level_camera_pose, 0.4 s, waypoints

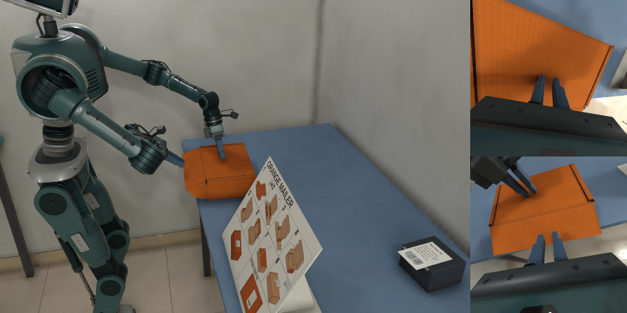R -215 771 1408, 78 61 11, 14 0 -99, 16. L -65 773 1465, 21 94 -28, 14 -31 -94, 15. Base. Camera 1649, -1 47 88, 100 2 0
R446693602578561511514500401016 L484693616521594472514469406015 B500500500

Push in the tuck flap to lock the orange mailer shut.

R448695604578561511514500401016 L483697616520594472514469406016
